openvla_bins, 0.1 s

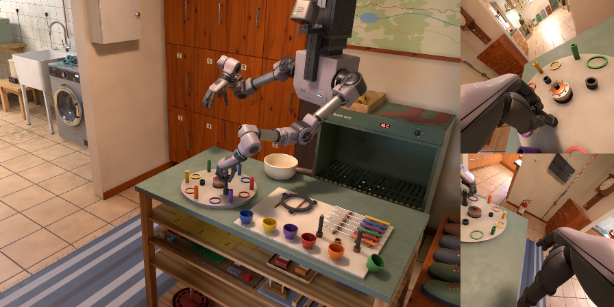R -67 -261 2147, -3 91 41, -82 21 -53, 96, tips 15 -12 123, 26 105 124, 5 106 125, -16 106 122, -40 102 103. L -17 115 1792, -4 90 43, 96 15 -22, 11, tips 14 -33 125, 22 -59 126, 5 -58 125, -12 -43 56, -28 -41 51. Base. Camera 931, 3 -91 -41

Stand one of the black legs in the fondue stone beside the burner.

128 128 128 128 128 128 255 128 128 128 128 128 128 128 128 128 128 128 128 128 128 128 128 128 128 128 128 128 31 128 129 127 128 127 128 128 127 128 128 128 128 128 128 128 128 128 128
